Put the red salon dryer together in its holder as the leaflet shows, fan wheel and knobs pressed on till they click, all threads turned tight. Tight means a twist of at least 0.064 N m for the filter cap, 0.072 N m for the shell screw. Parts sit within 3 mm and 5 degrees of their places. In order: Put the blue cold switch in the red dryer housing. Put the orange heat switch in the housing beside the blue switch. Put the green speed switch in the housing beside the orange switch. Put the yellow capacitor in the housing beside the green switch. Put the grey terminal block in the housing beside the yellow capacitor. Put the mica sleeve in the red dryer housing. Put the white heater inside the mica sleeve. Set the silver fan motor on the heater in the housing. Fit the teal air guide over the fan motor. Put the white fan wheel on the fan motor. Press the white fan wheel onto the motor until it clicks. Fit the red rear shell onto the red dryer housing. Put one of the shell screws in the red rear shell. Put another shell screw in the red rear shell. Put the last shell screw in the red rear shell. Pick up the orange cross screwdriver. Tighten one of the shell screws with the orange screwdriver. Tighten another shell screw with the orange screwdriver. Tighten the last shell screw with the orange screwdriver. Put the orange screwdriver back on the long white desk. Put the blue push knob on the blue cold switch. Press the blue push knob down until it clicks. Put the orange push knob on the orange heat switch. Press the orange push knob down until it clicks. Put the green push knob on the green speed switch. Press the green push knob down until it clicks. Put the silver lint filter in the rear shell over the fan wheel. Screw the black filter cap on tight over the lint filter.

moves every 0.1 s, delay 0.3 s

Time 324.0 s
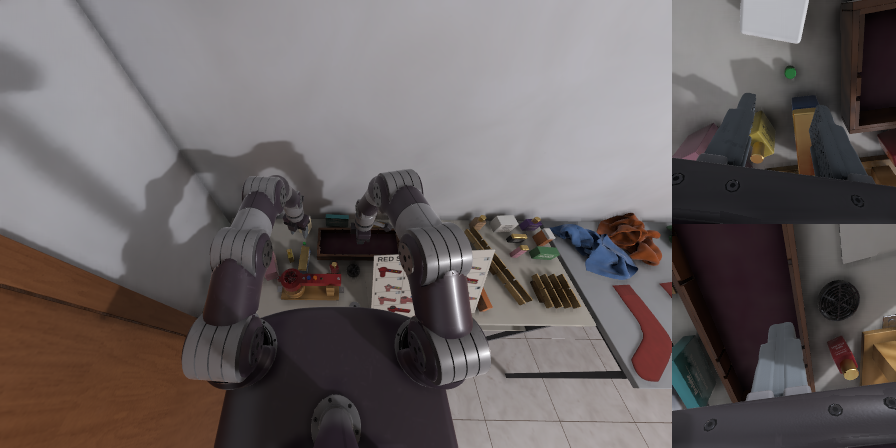C556 R525710368499600500498500400000e533592333 L461715383500600500593500464050e457604340 E500556

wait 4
L503504500501500500472
L506510501
R500499499 L506522501501500500500
L504532500
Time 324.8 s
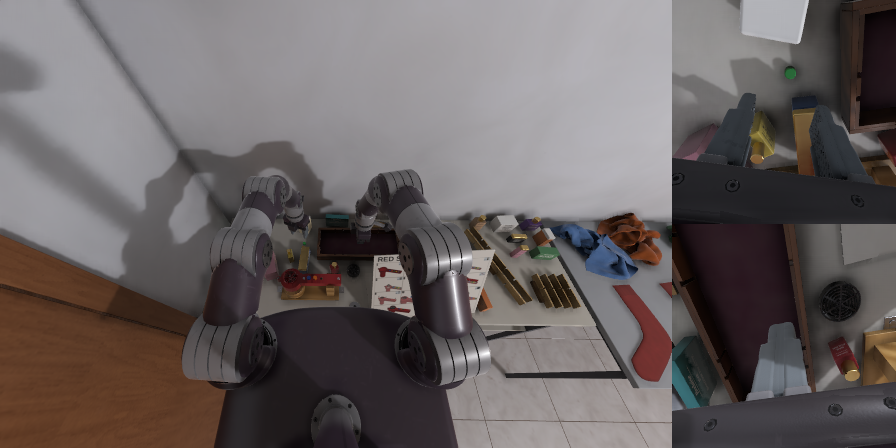C556 R525709368500600500498500400000e533592333 L461716384500600500593500464050e458605340 E500556

L502536499501500500500
L501534499
L501527499
L500520499
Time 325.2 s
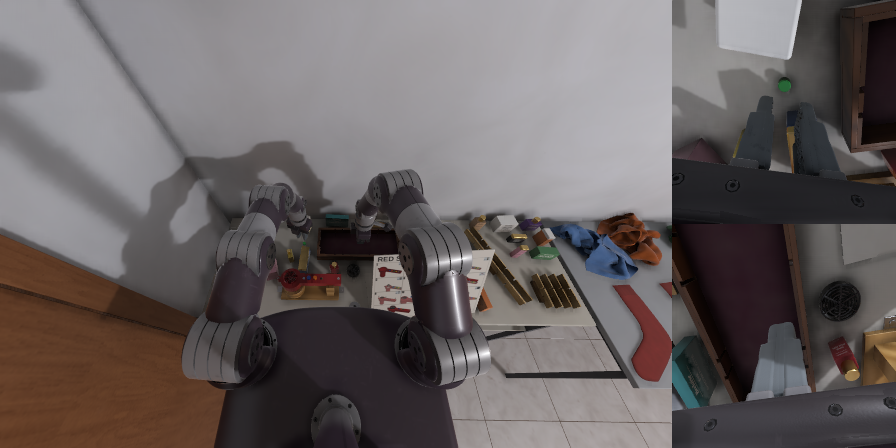C556 R525709368499600500498500400000e533592333 L463727384500600501593500464022e459618340 E500556

L500513499
L500507499
R500499499 L500502499
hold
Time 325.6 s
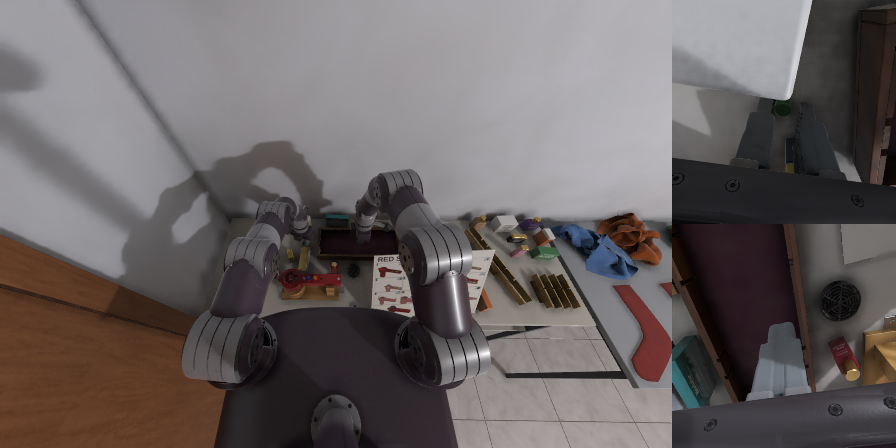C556 R525709368500600500498500400000e533592333 L463738384500600501593500464022e459629339 E500556

hold
L500499499500500500488
hold
hold
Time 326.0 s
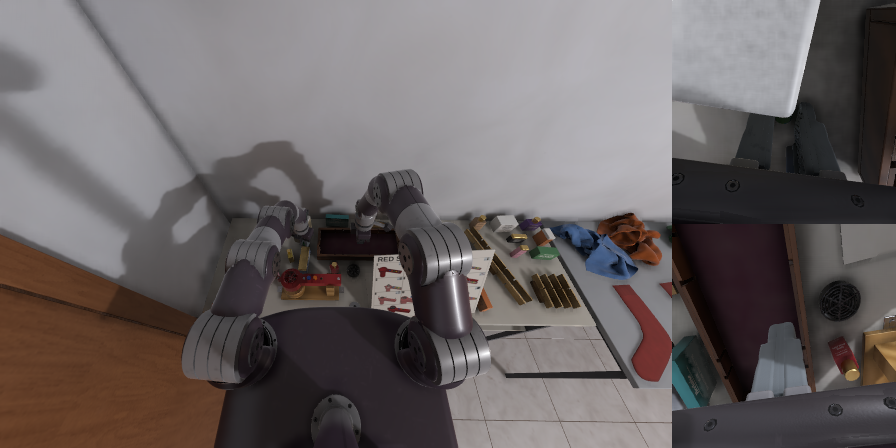C556 R525709368500600500498500400000e533592333 L463740385500600501593501463022e459630339 E500556

hold
hold
L500499499500500500496
L500499499500500500505
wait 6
L500493499
L500485499
L500472499
